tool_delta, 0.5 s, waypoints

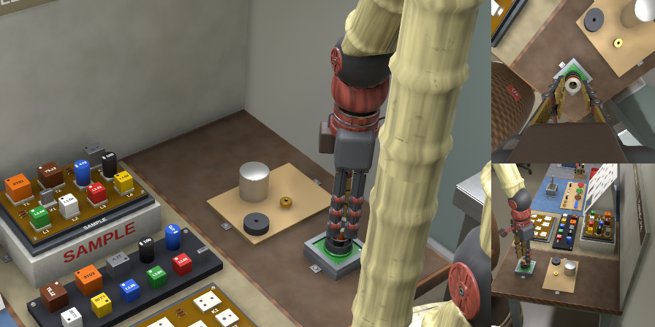R 173 818 935, 0 100 -1, 5 1 100, 33. Camera 1744, 2 61 79, 100 -3 0

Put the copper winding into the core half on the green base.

R499499505500500500497
